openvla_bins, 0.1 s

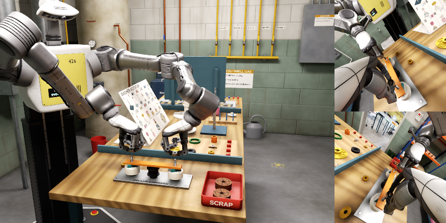R -137 149 1108, 1 97 26, 97 5 -23, 7, tips 17 35 122, 18 67 123, 7 49 68, -11 46 61. L 28 157 1068, 1 97 26, 97 5 -23, 7, tips 17 -35 122, 18 -67 123, 7 -49 68, -11 -47 60. Base. Camera 1324, -1 -96 -26

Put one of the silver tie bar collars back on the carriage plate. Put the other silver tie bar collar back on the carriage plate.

128 131 128 128 128 128 0 128 128 128 128 128 128 128 128 128 128 128 128 128 131 128 128 128 128 0 128 128 128 128 128 128 128 128 128 128 128 128 128 128 128
